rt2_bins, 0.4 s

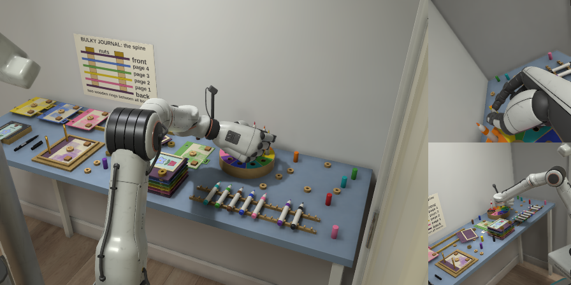R 742 225 107, 87 9 -48, 8 -100 -4, 0, tips 29 51 178, 30 78 175, 8 57 90, -14 54 83, -31 53 78. Base. Camera -168 -559 811, 56 65 -52, 75 -66 0

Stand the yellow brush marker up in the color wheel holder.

0 128 128 123 128 128 128 255 128 128 128 128 128 128 128 128 128 128 128 128 128 128 128 128 128 128
